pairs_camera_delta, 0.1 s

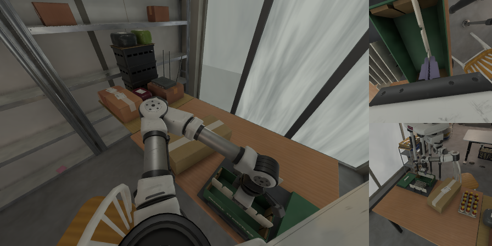R 213 297 481, -1 75 66, -68 48 -56, 2. Base. Head -21 41. Camera 668, 0 -75 -66

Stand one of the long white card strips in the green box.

position x=+0 y=+22 z=+19 rotation rx=+0.0 ry=+0.0 rz=-0.1 grip=-1 | base forward=+0 left=+0 turn_left=+0.0 | head pan=+0.1 tilt=+0.0
